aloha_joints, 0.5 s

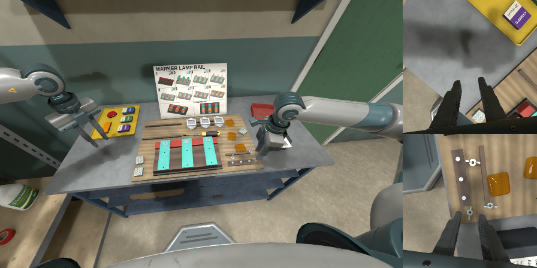R joints 79 64 -86 135 83 -89 -3, 429 -302 72, 1 1 -100, 96 -29 0, 33. L joints 116 62 -118 117 -82 81 -77, 517 367 148, 0 0 -100, 78 -62 0, 33. Torso joints 639. Base. Camera 131 -9 582, 65 -7 -75, -11 -99 0
[2.017, 1.088, -2.053, 2.038, -1.426, 1.408, -1.351, 0.26, 1.387, 1.118, -1.493, 2.358, 1.447, -1.559, -0.045, 0.26, 0.639, 0.000, 0.000, 0.000]

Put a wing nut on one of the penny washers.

[2.018, 1.088, -2.053, 2.038, -1.426, 1.409, -1.350, 0.26, 1.347, 1.119, -1.510, 2.350, 1.397, -1.535, -0.055, 0.26, 0.639, 0.000, 0.000, 0.000]
